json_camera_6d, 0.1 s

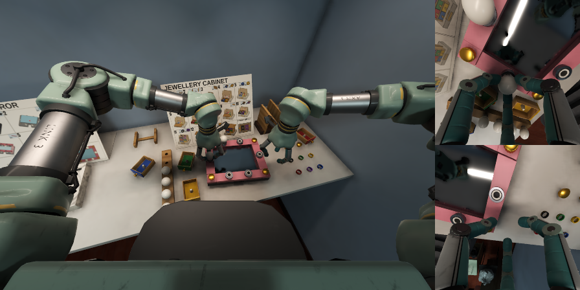R 230 38 585, 4 63 78, 100 4 -8, 43, tips 0 -29 147, 26 15 147, -26 15 147. L -34 42 616, 0 64 77, 94 26 -22, 27, tips 0 23 146, 19 -10 146, -19 -10 146. Base. Head 0 50. Camera 1379, 0 -64 -77
{"right": {"position": [0.230, 0.038, 0.585], "rotation": [0.083, -0.780, 0.621, 0.996, 0.039, -0.084], "gripper": 0.043, "thumb": [0.000, -0.029, 0.147], "index": [0.026, 0.015, 0.147], "middle": [-0.026, 0.015, 0.147]}, "left": {"position": [-0.034, 0.042, 0.616], "rotation": [0.345, -0.723, 0.598, 0.938, 0.265, -0.222], "gripper": 0.027, "thumb": [0.000, 0.023, 0.146], "index": [0.019, -0.010, 0.146], "middle": [-0.019, -0.010, 0.146]}, "base": [0.000, 0.000, 0.000], "head": [-0.001, 0.873]}

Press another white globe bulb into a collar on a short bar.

{"right": {"position": [0.230, 0.038, 0.584], "rotation": [0.083, -0.780, 0.620, 0.996, 0.039, -0.085], "gripper": 0.044, "thumb": [0.000, -0.029, 0.147], "index": [0.026, 0.014, 0.147], "middle": [-0.026, 0.015, 0.147]}, "left": {"position": [-0.034, 0.041, 0.613], "rotation": [0.346, -0.724, 0.597, 0.938, 0.266, -0.221], "gripper": 0.013, "thumb": [0.000, 0.018, 0.144], "index": [0.012, -0.006, 0.143], "middle": [-0.012, -0.006, 0.143]}, "base": [0.000, 0.000, 0.000], "head": [-0.004, 0.872]}
